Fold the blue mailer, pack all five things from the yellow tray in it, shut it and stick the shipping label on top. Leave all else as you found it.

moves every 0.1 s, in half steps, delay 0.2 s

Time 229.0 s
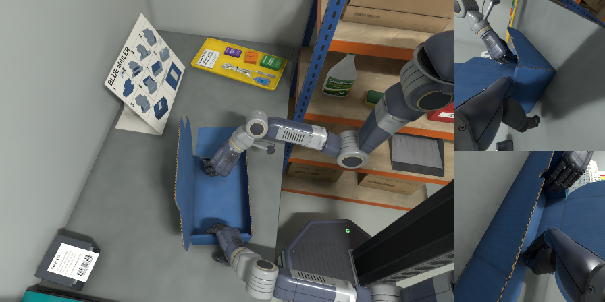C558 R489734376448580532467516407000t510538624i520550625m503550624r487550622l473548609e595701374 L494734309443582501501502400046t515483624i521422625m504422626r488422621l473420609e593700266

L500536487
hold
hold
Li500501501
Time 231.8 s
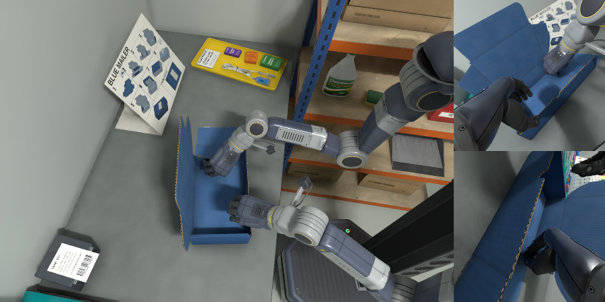C558 R489734376449580532467516407000t510538624i520550625m505550624r487550622l474548609e595701374 L515712330490596526593519467045t515483624i521423625m504423626r488422621l473420609e604702271

L506500505506490495500
hold
hold
hold
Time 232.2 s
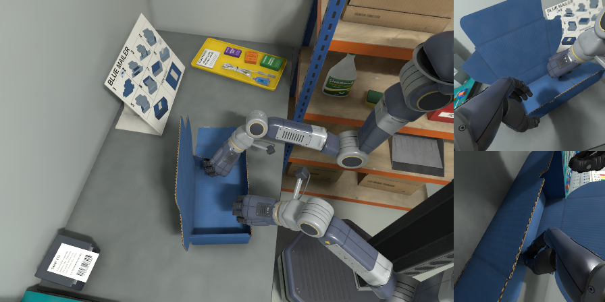C558 R489734376449580532467516407000t510538624i520550625m505550624r487550622l474548609e595701374 L518712334494593535599511489045t515483624i521423625m504423626r488422621l473420609e605702271

Rr501494497
L503498500
L504498501
hold
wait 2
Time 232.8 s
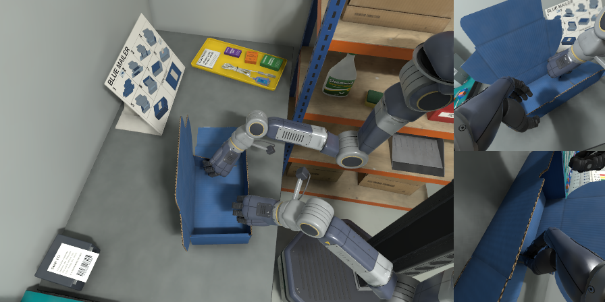C558 R489734376449580532467516407000t510538624i520550625m505550624r487549621l474548609e595701374 L519712334494593535599511488045t515483624i521423625m504423626r488422621l473420609e605702271

L500526500t500493500i500507500m500508500r500507500l500506500
L497552500t500488500i500512500m500512500r500512500l500511500
L497558500t500498500i499500500m500501500r500506500l500506500
L498548499t500493499i500503500m500502499r500506500l500506500
L500528500t500497500i500504500m500503500r500503500
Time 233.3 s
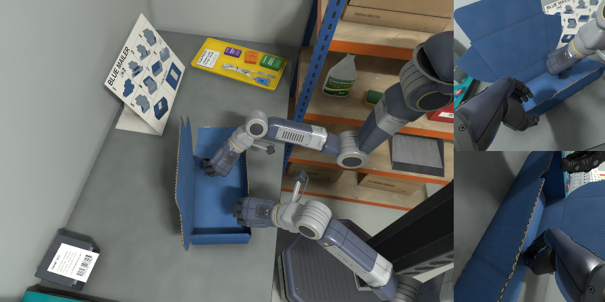C558 R489734376449580532467516407000t510538624i520550625m505550624r487549621l474548609e595701374 L518716334494593535599511488038t515480624i521427625m504428626r488426622l473424609e607703270

Lt500495499i500505499m500504499
Lt500500501i500502500m500502500
Lt500497500i500502500m500501500
Lt500499500m500503500r500503500l500504500
